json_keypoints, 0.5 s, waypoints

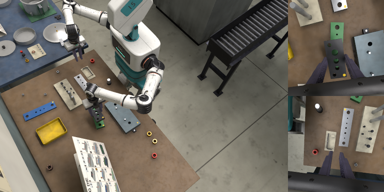R 361 -200 181, 0 1 -100, 100 0 0, 23. L 459 182 100, 1 -1 -100, -100 8 -1, 56. Base. Camera 693 858 1453, -35 -38 -86, -80 59 7
{"right": {"points": [360.3, -200.3, 300.7, 339.3, -199.6, 180.7, 381.9, -199.5, 180.8]}, "left": {"points": [457.4, 183.3, 219.9, 420.9, 185.4, 99.5, 496.6, 179.4, 100.4]}, "base": [0.0, 0.0, 0.000]}

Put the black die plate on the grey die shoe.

{"right": {"points": [359.8, -200.4, 300.9, 338.8, -199.9, 180.8, 381.5, -199.8, 180.9]}, "left": {"points": [325.7, 248.7, 214.8, 294.3, 248.0, 94.6, 358.2, 247.6, 94.9]}, "base": [-0.1, 0.0, 0.000]}
